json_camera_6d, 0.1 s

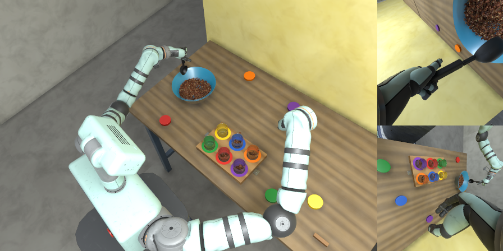R 372 13 1088, 69 17 70, -68 -17 71, 26, tips 13 20 104, 17 59 105, 4 59 105. L -16 -376 1510, 37 -55 74, -93 -26 27, 0, tips 55 -80 66, 19 -34 51, 4 -35 46. Base. Camera 1292, -13 -54 -83
{"right": {"position": [0.372, 0.013, 1.088], "rotation": [-0.235, 0.972, 0.001, -0.681, -0.165, 0.713], "gripper": 0.026, "thumb": [0.013, 0.020, 0.104], "index": [0.017, 0.059, 0.105], "middle": [0.004, 0.059, 0.105]}, "left": {"position": [-0.016, -0.376, 1.510], "rotation": [-0.045, 0.791, 0.611, -0.927, -0.261, 0.269], "gripper": 0.000, "thumb": [0.055, -0.080, 0.066], "index": [0.019, -0.034, 0.051], "middle": [0.004, -0.035, 0.046]}, "base": [0.000, 0.000, 0.000]}

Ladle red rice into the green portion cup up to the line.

{"right": {"position": [0.373, 0.013, 1.088], "rotation": [-0.235, 0.972, 0.001, -0.681, -0.165, 0.713], "gripper": 0.026, "thumb": [0.012, 0.020, 0.105], "index": [0.017, 0.059, 0.105], "middle": [0.004, 0.059, 0.105]}, "left": {"position": [0.001, -0.369, 1.535], "rotation": [-0.054, 0.786, 0.616, -0.925, -0.272, 0.266], "gripper": 0.000, "thumb": [0.054, -0.080, 0.067], "index": [0.020, -0.036, 0.048], "middle": [0.004, -0.039, 0.044]}, "base": [0.000, 0.000, 0.000]}
